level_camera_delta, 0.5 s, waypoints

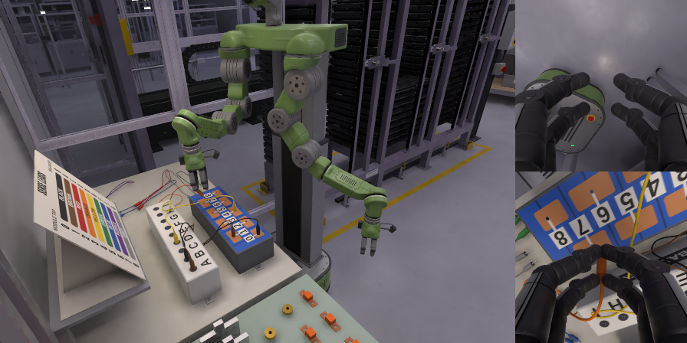R -246 590 963, 4 100 1, 11 1 -99, 0, tips 18 -5 146, 18 6 147, -18 8 146, -18 -9 147. L 401 917 938, 1 100 0, -36 0 -93, 24, tips 18 20 146, 18 -20 147, -18 -20 147, -18 20 147. Base. Camera 1586, -3 49 87, 100 6 0

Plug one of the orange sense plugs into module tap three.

R569503436487441530500t500510495i500486493m500485493r500516493 L500500500500500500499i500500500m500500500r500500500 B500500500
